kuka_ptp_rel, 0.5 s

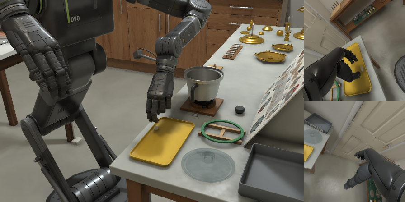R joints 51 76 -25 117 -107 86 -148, 424 -379 320, 0 0 -100, 100 0 0, 96, tips 15 -12 123, 21 106 124, 4 106 125, -13 107 122, -28 104 102. L joints 67 33 -91 108 58 -46 14, 389 -5 64, 0 0 -100, -40 92 0, 36, tips 15 -21 124, 24 -72 126, 6 -72 125, -10 -40 66, -22 -39 60. Torso joints 340. Base. Camera 991 -700 584, -59 67 -46, 76 65 -3

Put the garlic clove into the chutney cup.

L: PTP_REL {A1 -2.77, A2 -0.54, A3 -0.93, A4 -2.63, A5 -2.14, A6 2.48, A7 -1.10}
L: GRIP(35.9)
